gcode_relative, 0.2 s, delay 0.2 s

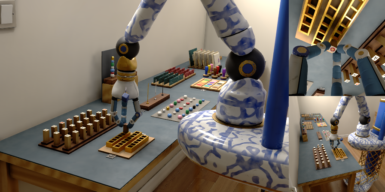R 414 87 55, 3 0 -100, 100 0 3, 11, tips 0 -24 147, 7 4 146, -7 4 146. Base. Camera -155 1070 482, 43 -86 -28, -89 -46 4

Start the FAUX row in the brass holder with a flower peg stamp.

G91 G1 X0.0 Y0.0 Z0.0 A0.0 B0.0 C0.0 S14.2
M100 (thumb) 0.0 -3.5 0.8
M100 (index) 3.1 1.4 1.6
M100 (middle) -3.1 1.7 1.6
